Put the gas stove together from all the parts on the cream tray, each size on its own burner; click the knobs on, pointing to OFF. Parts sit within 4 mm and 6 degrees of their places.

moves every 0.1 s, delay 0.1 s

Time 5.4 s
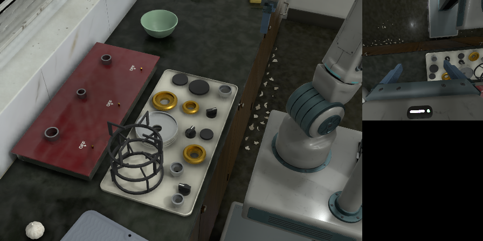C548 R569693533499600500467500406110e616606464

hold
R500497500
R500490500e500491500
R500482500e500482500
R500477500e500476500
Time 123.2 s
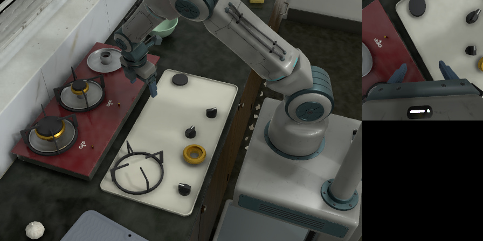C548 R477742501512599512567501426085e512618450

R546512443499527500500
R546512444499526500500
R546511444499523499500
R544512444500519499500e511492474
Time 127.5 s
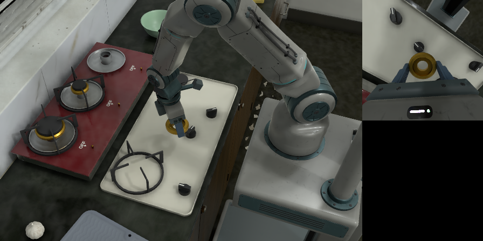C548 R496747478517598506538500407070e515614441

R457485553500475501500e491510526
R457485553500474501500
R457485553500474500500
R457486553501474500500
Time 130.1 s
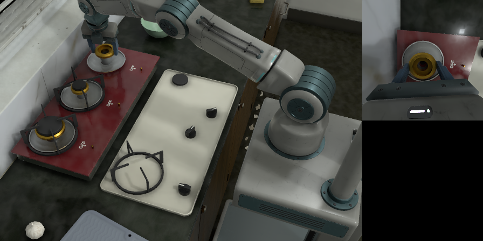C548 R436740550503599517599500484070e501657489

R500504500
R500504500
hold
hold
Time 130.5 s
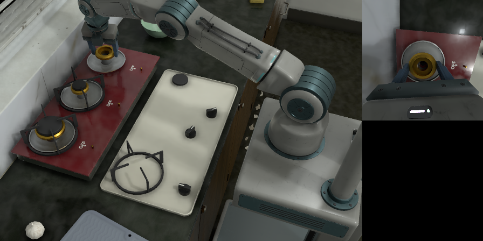C548 R436742551503599517599500484070e501659489

hold
R500499500500500500513
hold
hold
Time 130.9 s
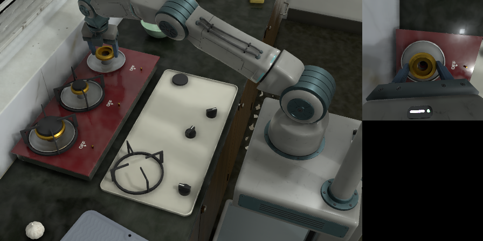C548 R436742551503599517599500484083e501659489

hold
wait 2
R502490500
R505479499
R513472498500501500500
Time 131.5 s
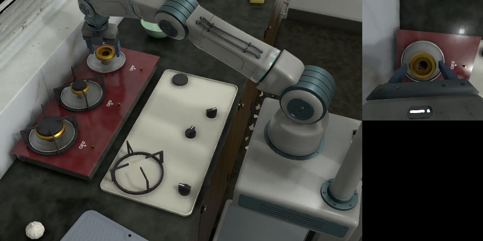C548 R436738551503599517599500484083e501655488

R523475497499502500497
R535484496496505501500
R545493494494509501495
R554503493491513502500
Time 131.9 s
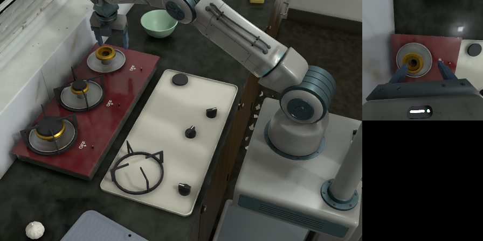C548 R449731549503599513597500478075e508640487

R558509491490516503497e525467504
R560515491489518504500e526473508
R559519491489519505500
R560522491489518505500
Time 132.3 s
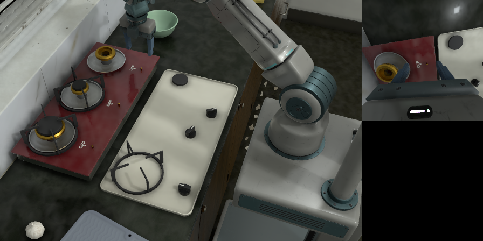C548 R472736545498600498589501455072e519628490

R560523492489517505500
R556522492491514505500
R549521493494511504500
R537524495
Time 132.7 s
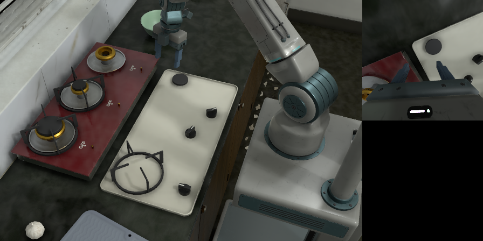C548 R495745542490599487578500438072e531623498

R525527497e505508513
R512527499e498512512
R505522500500500500500e496512509
R501512500
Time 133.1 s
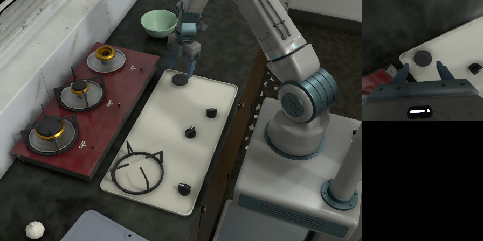C548 R502755542489599487577500436072e532627503

hold
hold
hold
R499507499
R498514498
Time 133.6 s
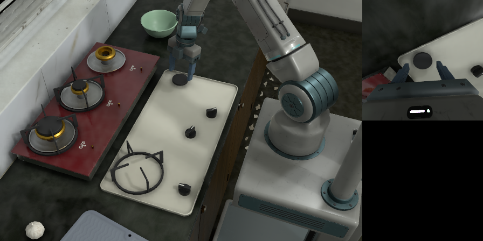C548 R502757542489599487577500436072e532628503

R499516498
R500512500
R500506500
hold
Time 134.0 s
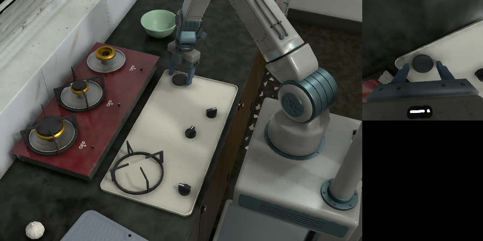C548 R502762541489599487577500436072e531631505

R500500500
R500500500500500500460
R500500500500500500460
R500500500500500500460
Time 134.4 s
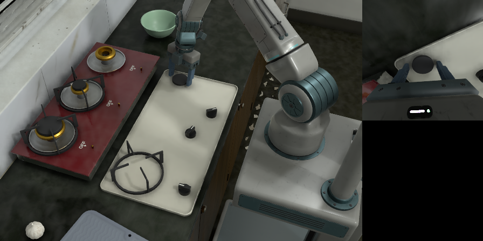C548 R502762541489599487577500436056e531631505

R500500500500500500490
R500500500500500500490
R500500500500500500490
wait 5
R500489500
R500476500
R501465500
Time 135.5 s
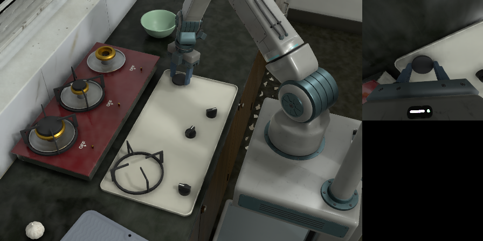C548 R501760541489599487577500436056e531628504

R500462500
R492467501
R482474502500502500500
R466478504500507500500
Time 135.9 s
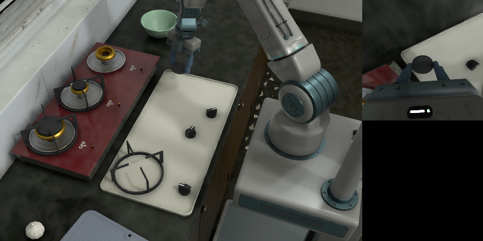C548 R500746541489599487577500436056e533621498

R452477507500512500500e478505485
R442475508500518500500
R438474509500522500500
R437473509500524500500
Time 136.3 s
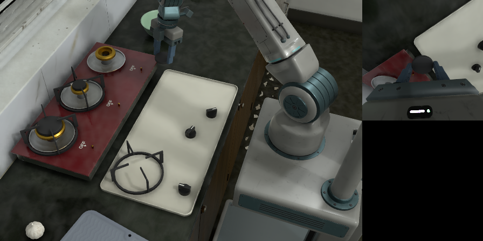C548 R480737544487599489563500423056e524624492

R437476510500525500500
R435485510501525501500
R435494509501524501500
R441504508500518501500
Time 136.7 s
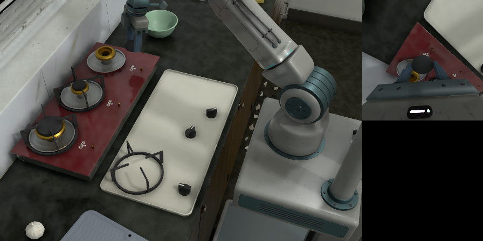C548 R454729548484599494534500406056e512635489

R450510507500512501500
R467514506500506501500
R481513504
R493509502
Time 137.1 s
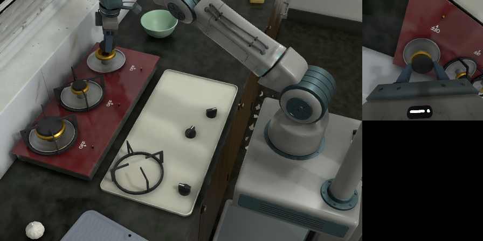C548 R437733550483599496519500402056e506651493

hold
R500500500
hold
hold
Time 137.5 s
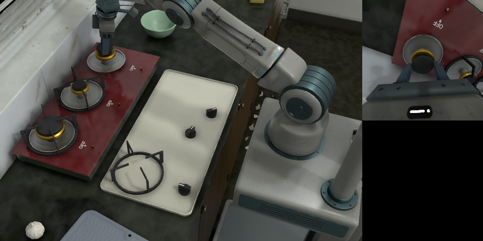C548 R435734550483598496519500402056e505652493

R501501500
R501502500
R500504500
R500505500
R500506500
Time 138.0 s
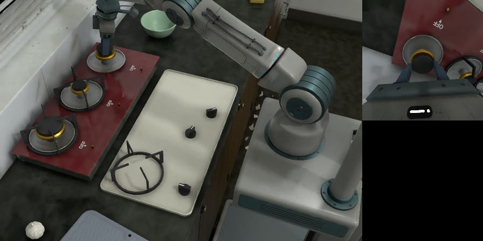C548 R435736550483598496519500402056e505653493

R501506500
R500504500
hold
hold
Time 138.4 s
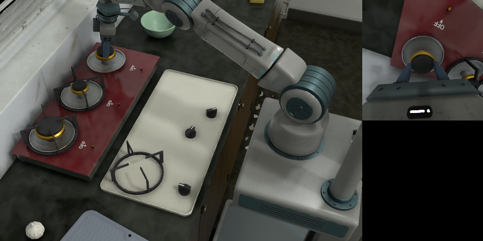C548 R435738550483598496519500402056e505654493

hold
R501500500500500500513
hold
hold
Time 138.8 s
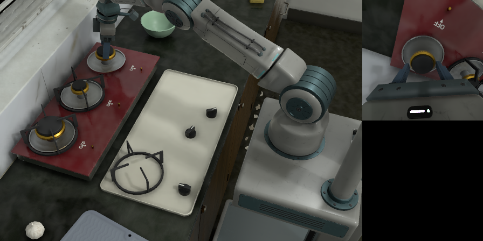C548 R436738550483598496519500402069e505653493

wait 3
R501492498e498495494
R502484494e499487490
R507479481e502470482
R514483468500499499492
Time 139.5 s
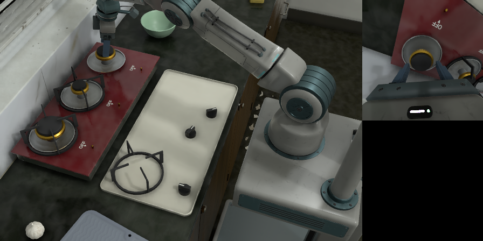C548 R437733548483598496519500402069e505648490

R521489453501498498500
R525495444501497497487
R527501439500496497500
R528505439500495497486
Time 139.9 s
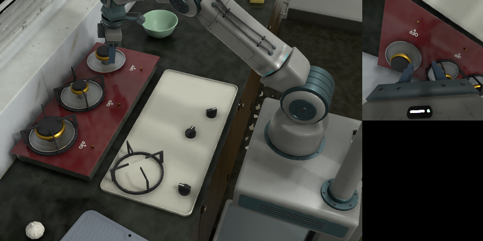C548 R446730527485599497523500403048e509629475

R528508439501494496500
R528508438501494495489
R528507438501494495500
R528507439501494496497e511480464
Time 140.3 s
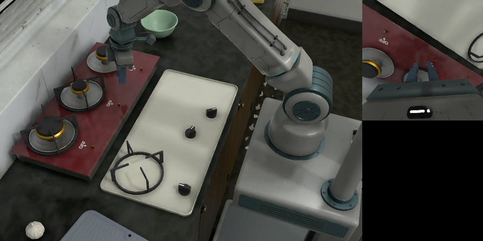C548 R457733502491600498531501405023e514617461

R528507439501494496500
R528508439501495496500
R528508439501495496500
R528507439500495496500
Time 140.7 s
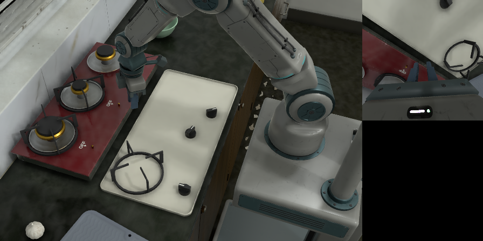C548 R469736477496600499538501408020e519611447

R527507439500495497500
R526507440501496497500
R524510447501497498500
R520511456
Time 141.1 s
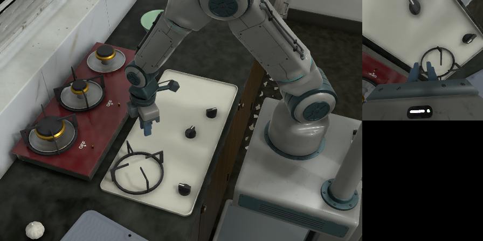C548 R479739454500600500543500410020e524607435

R513514471
R507513483
R503509493e495505494
hold
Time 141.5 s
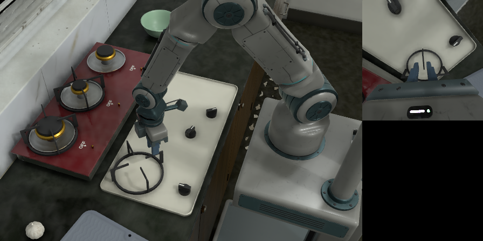C548 R483744445500600500544500410020e523608431

hold
hold
hold
R501509501
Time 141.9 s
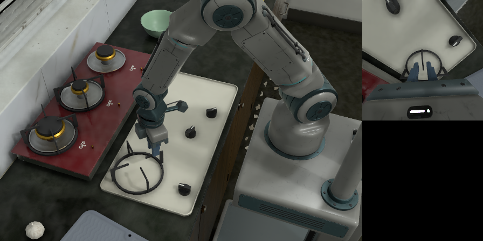C548 R483744445500600500544500410020e523608430

R501518501
R501520501
R500515500
R501508500
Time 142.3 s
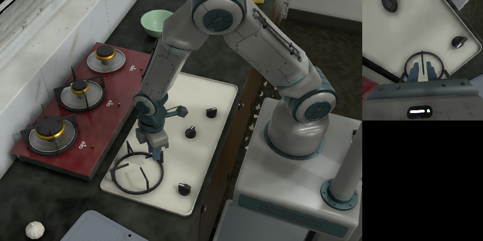C548 R484751445500600500544500410020e518612432

hold
hold
hold
R500500500500500500480
hold
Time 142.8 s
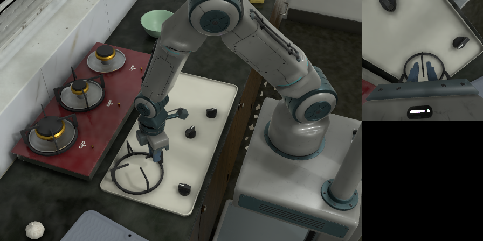C548 R484752445500600500544500410019e517613432

hold
hold
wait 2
R500488500
R500476501
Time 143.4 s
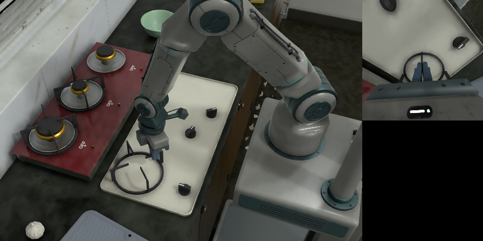C548 R484751446500600500544500410003e518612432

R501467506
R504466514
R505466528
R506468540
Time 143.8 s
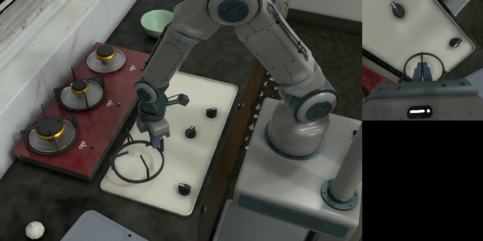C548 R485737451500600500544500410003e528604433

R504472550
R501475556
R496477557e504497521
R491477557e499501519
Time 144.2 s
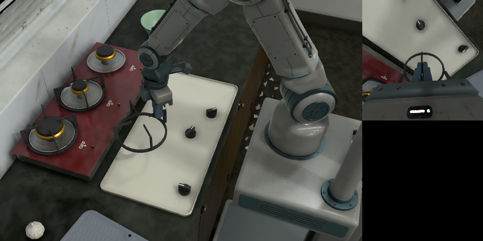C548 R485727472500600500544500410003e533601443

R487478556
R483478555
R480479555
R477481553
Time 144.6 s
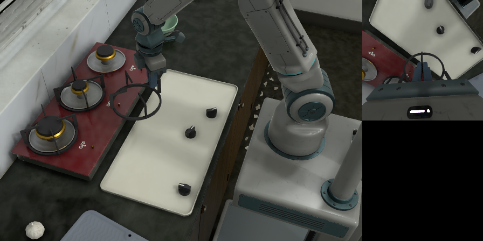C548 R479718494500600500544499410003e530603451

R474485553
R472489553
R471491554
R470492553
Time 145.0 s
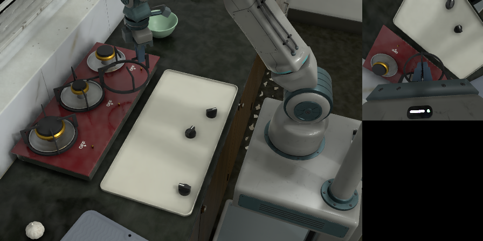C548 R468713516501600500544499410003e521611462

R470492553e475532530
R470492553
R471492553
R473493553501500500500
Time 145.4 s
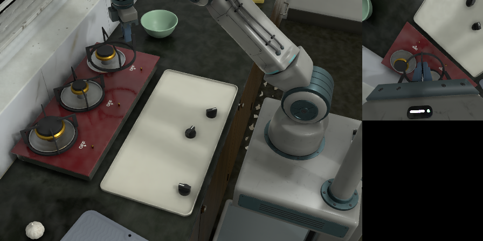C548 R456711537501600499544499410003e512625476

R478500548
R482509540
R488520529
R493528519
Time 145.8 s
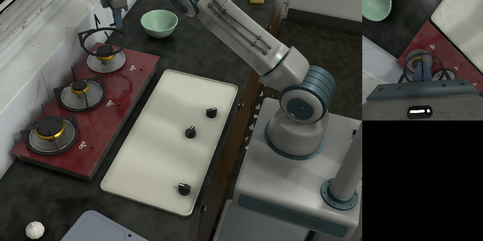C548 R449714554501600500544499410003e508644491

R496537509
R498541502
R499535500
R500524499
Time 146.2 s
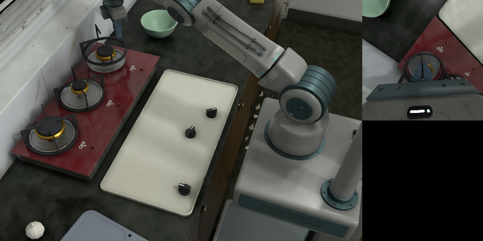C548 R448730556501600500544500410003e506652493

R500511500
hold
hold
hold
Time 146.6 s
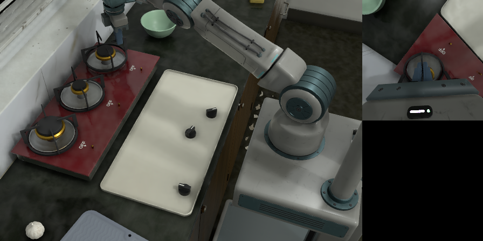C548 R448733556501600500544500410003e506653494

hold
R500499499500500501500
R500501499
R500503499
R500505499
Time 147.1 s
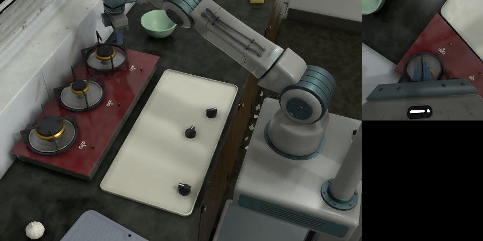C548 R448734556500600501544500410003e506652493

R500505500
R500505500
R500505500
R500505500
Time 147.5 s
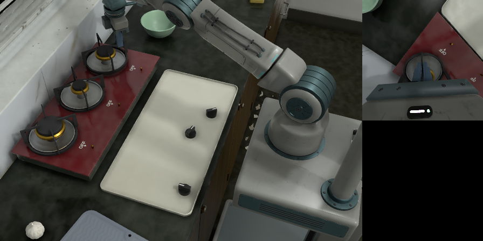C548 R448736556500600500544500410003e505654494

R500504500
hold
hold
hold
